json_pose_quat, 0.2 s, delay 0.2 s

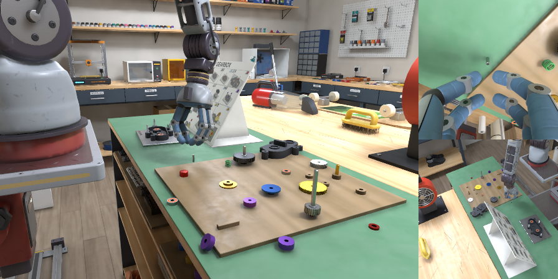R 561 171 68, -21 -17 -96, 64 -77 0, 14, tips 18 -16 146, 18 14 146, -18 14 146, -18 -13 146. Base. Camera 288 -566 289, 39 88 -27, 91 -41 0
{"arm": {"position": [0.561, 0.171, 0.068], "rotation": [0.043, 0.932, 0.336, -0.126], "gripper": 0.014, "thumb": [0.018, -0.016, 0.146], "index": [0.018, 0.014, 0.146], "middle": [-0.018, 0.014, 0.146], "ring": [-0.018, -0.013, 0.146]}, "base": [0.000, 0.000, 0.000]}

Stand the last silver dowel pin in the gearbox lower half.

{"arm": {"position": [0.561, 0.171, 0.051], "rotation": [0.043, 0.932, 0.337, -0.126], "gripper": 0.016, "thumb": [0.018, -0.015, 0.146], "index": [0.018, 0.016, 0.147], "middle": [-0.018, 0.016, 0.147], "ring": [-0.018, -0.016, 0.147]}}
